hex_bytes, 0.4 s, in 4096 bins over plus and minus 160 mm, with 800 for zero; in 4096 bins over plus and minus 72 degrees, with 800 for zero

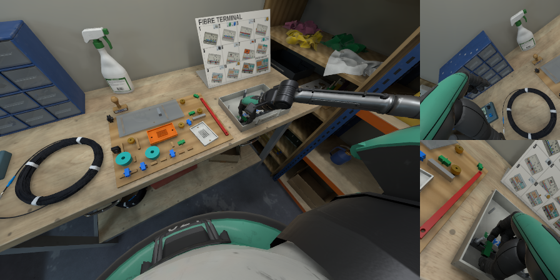R 157 440 424, 0 100 3, -46 -3 89, 17, tips 15 24 124, 15 69 125, 6 44 68, -10 41 60, -22 40 54. L -463 63 133, 1 100 0, 45 0 -89, 96, tips 15 12 123, 21 -106 124, 4 -106 125, -13 -107 122, -28 -104 102. Base. Head -18 52. Camera 1365, 1 82 57, 100 -2 0

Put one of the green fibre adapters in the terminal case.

8047FF7AB800800800C257FE7C380B8008188008017FC8288017FE8108067F5824800800800800800800000800800800800800800800800800800800800800800800800800800800800
